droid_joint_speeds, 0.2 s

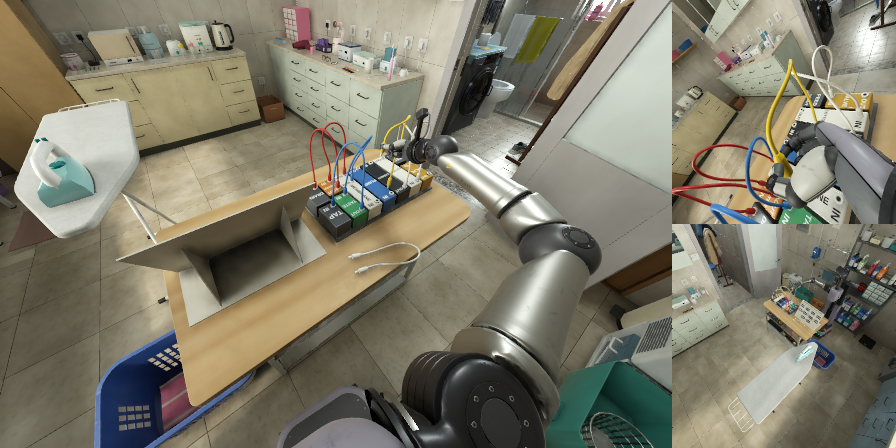R joints 105 82 77 79 98 30 -83, 611 -455 1026, 78 59 -23, 45 -77 -45, 3, tips 14 27 90, 16 47 92, 5 38 52, -8 36 47. Torso joints 703. Base. Head -28 48. Camera 120 -40 1374, 59 -31 -74, -47 -88 0

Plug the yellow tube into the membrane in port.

[-0.42, 0.07, -0.28, 0.12, 0.16, -0.97, -0.52, 1.00, 0.000, 0.000, 0.000, 0.000, 0.000, 0.000, 0.000, 0.000, 0.000, 0.000, 0.000, 0.000, 0.000, 0.000, 0.000, 0.00, 0.00, 0.00]
